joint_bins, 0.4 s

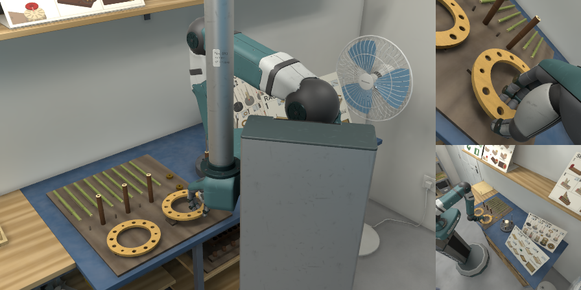R joints -57 69 129 -55 0, 247 317 901, 0 0 -100, 54 84 0, 23, tips 14 26 124, 25 64 126, 6 64 125. Torso joints 888. Base. Camera -846 -12 1764, 85 21 -48, 23 -97 -2

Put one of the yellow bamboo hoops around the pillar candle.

131 80 151 153 128 22 128 128 128 128 128 128 128 128 128 128 128 128 128
